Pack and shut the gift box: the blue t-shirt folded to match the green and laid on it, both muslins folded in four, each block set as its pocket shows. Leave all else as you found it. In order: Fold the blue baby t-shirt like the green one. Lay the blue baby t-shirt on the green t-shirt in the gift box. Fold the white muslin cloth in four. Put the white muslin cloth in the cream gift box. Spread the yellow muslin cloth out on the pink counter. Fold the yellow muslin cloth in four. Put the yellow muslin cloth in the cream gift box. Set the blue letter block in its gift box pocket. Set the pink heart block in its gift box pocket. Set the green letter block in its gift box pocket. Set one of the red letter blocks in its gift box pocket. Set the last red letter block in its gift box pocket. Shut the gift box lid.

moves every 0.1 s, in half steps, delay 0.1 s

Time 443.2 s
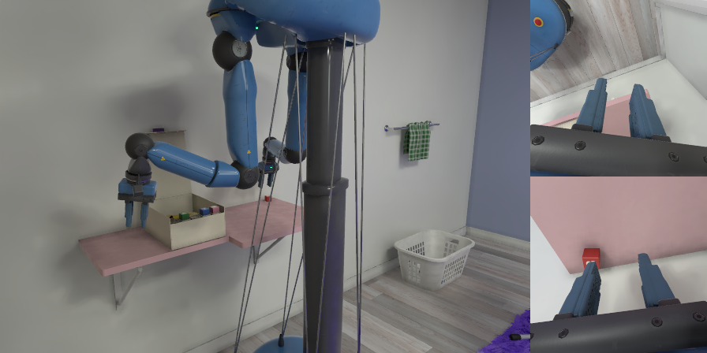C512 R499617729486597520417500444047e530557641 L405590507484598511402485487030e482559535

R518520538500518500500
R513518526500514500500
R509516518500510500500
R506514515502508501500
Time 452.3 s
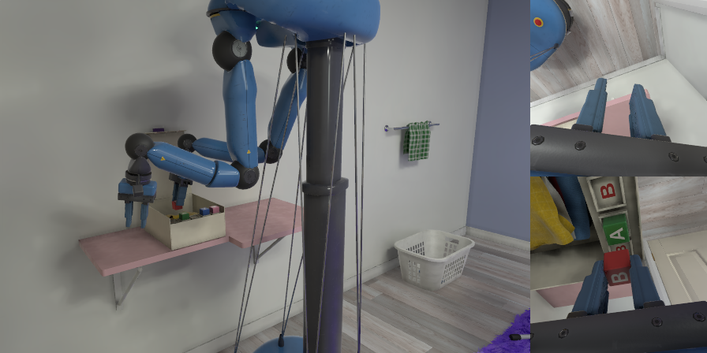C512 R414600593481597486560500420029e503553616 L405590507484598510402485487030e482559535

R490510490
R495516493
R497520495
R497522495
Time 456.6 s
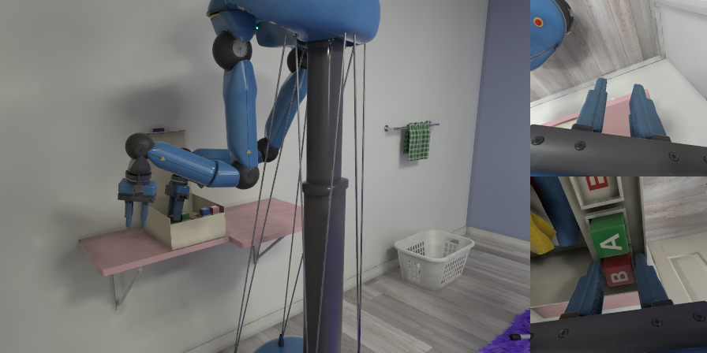C512 R411613590481597485560500420033e501552615 L405590507484598511402485487030e482559535

hold
R503500500500500500505
hold
hold
hold
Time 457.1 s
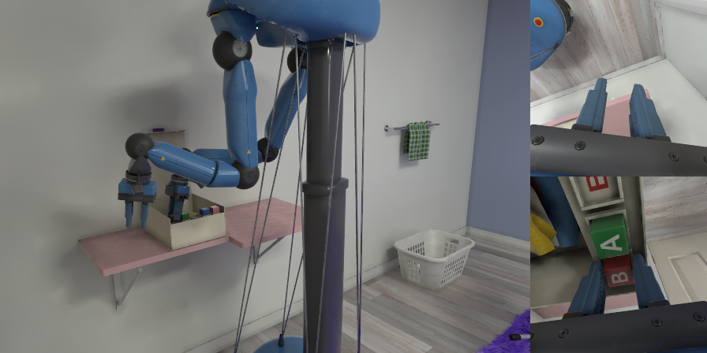C512 R411613590481597485560499420039e501552615 L405590507484598511402485487030e482559535

R500498500502500501505
hold
hold
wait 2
R504490501
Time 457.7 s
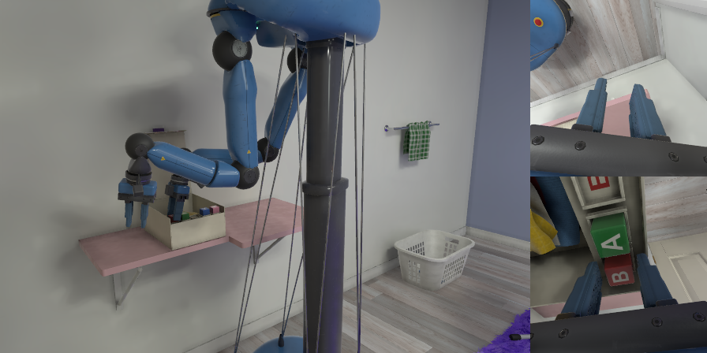C512 R411613590481597486560500420044e501552615 L405590507484598511402485487030e482559535

R506480502
R507468504
R510460503500500500503
R510462503
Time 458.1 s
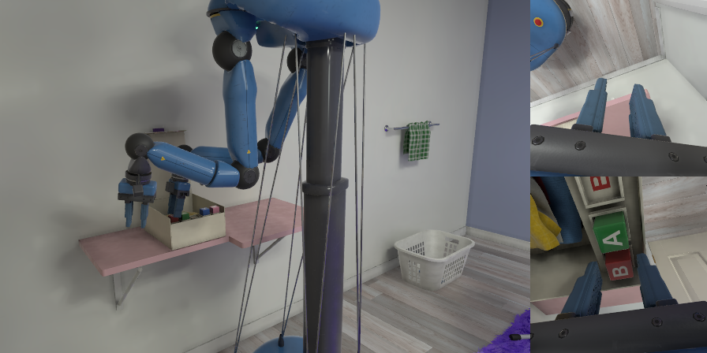C512 R412607591481597486560500420044e502552615 L405590507484598511402485487030e482559535

R509470505
R506482502
hold
hold
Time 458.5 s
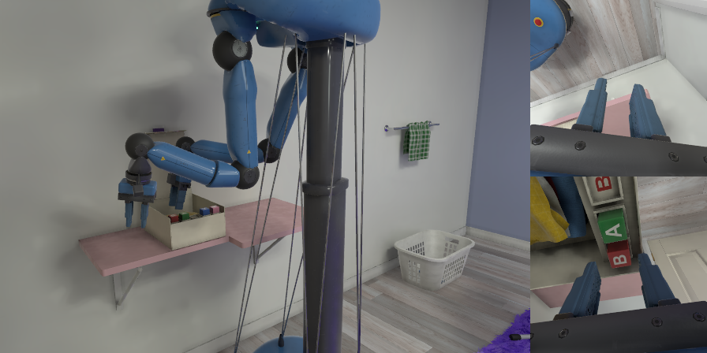C512 R413602592481597486560500420047e503553616 L405590507484598511402485487030e482559535

hold
hold
B498501496
B493504483
B486509466
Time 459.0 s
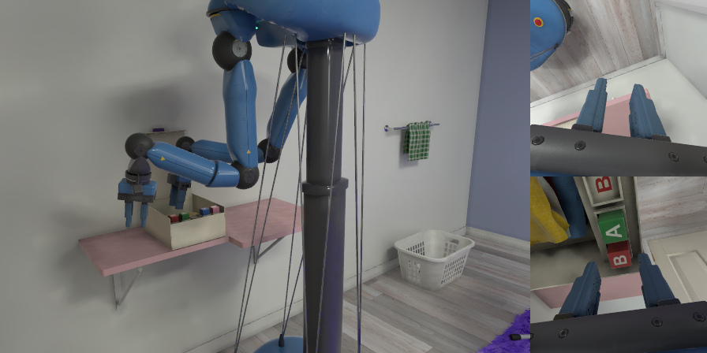C512 R414602593481597486558500419047e505553615 L404590508484598511402485489030e483559534

B479513451
B476516441
B475516438
B475515440
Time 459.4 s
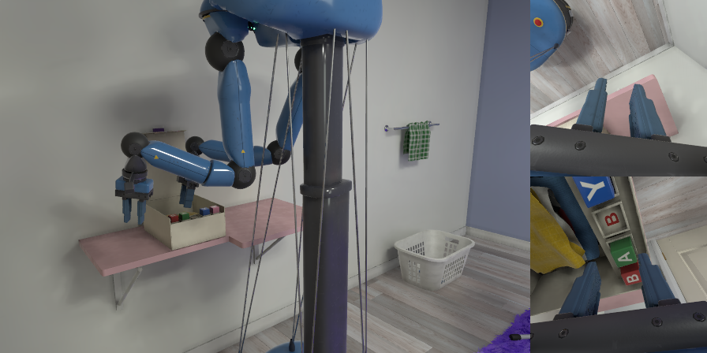C512 R425602600479597489544500410047e520554605 L401590518486598513401485506030e484559531

B478513447
B484510459
B492505475
R491506508498500499500
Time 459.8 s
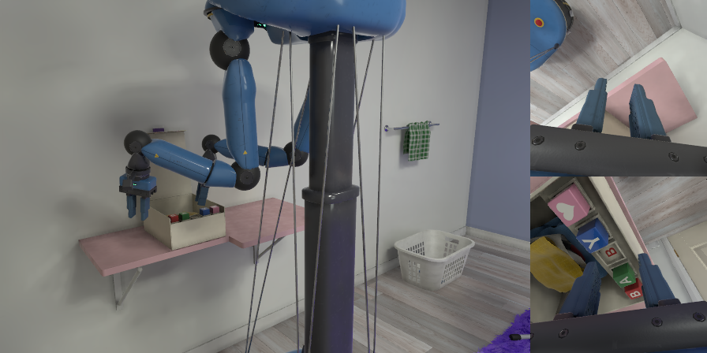C512 R435602602477597493531501405047e529553597 L401590524488598515403485519030e483559528

hold
hold
hold
hold
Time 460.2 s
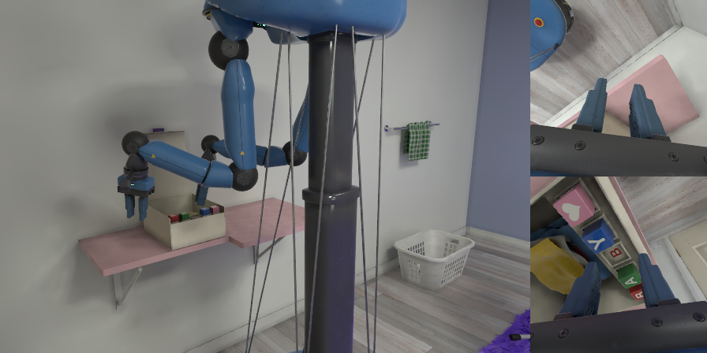C512 R434602604478597492532500405047e527553598 L399590526488598515403485519030e482559528

hold
hold
hold
hold
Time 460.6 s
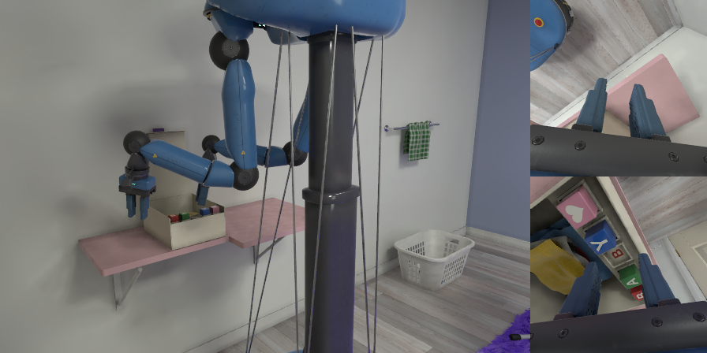C512 R434602604477597492532500405047e528553598 L400590526488598515403485519030e483559528

hold
R514500514500506500500
R530498530501512498500
R541498539503516497500
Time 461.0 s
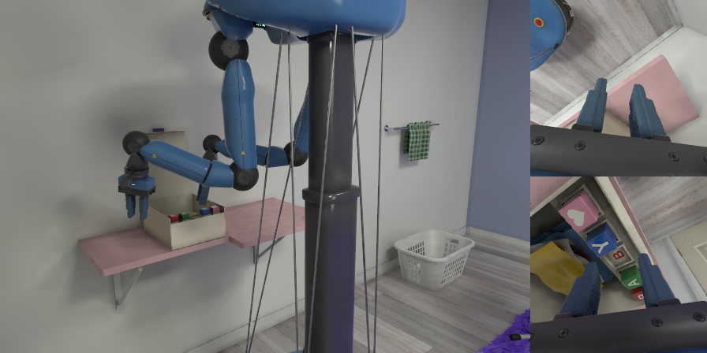C512 R437602607478597494527500404047e530554598 L400590526488598515403485519030e483559528

R545498542503520497500
R550498546503522497500
R555496550503522497503
R558498552503524497500
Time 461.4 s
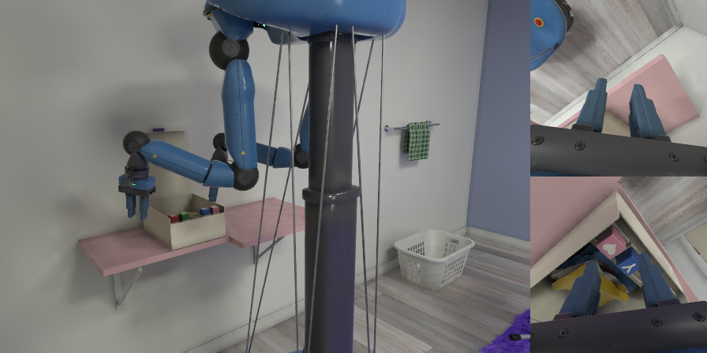C512 R448601617479598499512501401047e538556599 L400590526488598515403485519030e483559528

R559498554503526497500
R561498552503526497500
R560500549501524496500
R562502548501524496500
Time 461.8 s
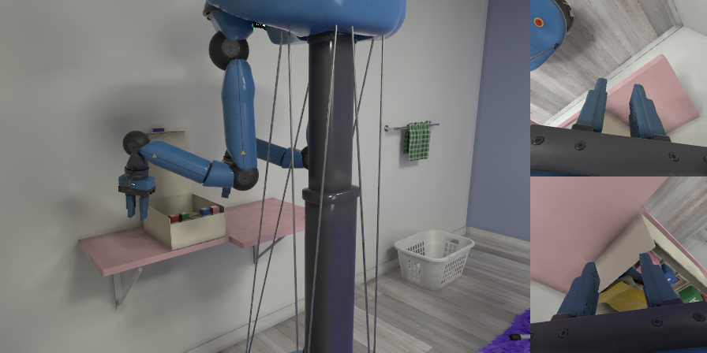C512 R461600629482598503493502400050e547558599 L400590526488598515403485519030e483559528

R563504546500524497500
R567508544500526497500
R569510546500526497500
R572514548500528497500
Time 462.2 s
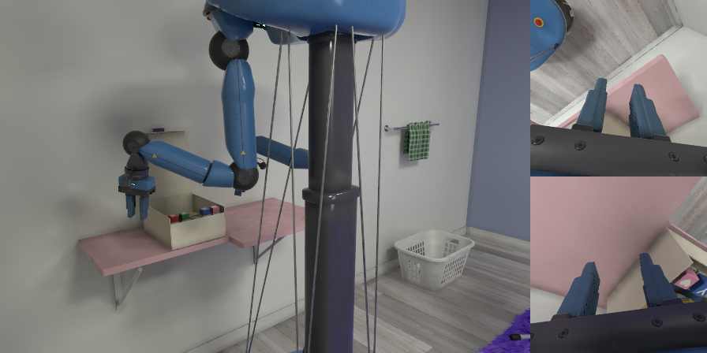C512 R475602640484599506474501404050e555559597 L400590526488598515403485519030e483559528

R574516548500528497500
R573518547500528497500
R573520547500530497500
R573520544501530498500
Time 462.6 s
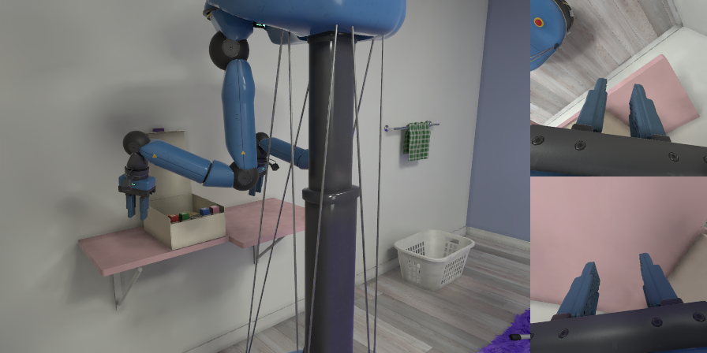C512 R491605651488599508453501412050e560559594 L400590526488598515403485519030e483559528

R574520542501528498503
R574520540500528497500
R576522536498528496500
R584526533497530497500
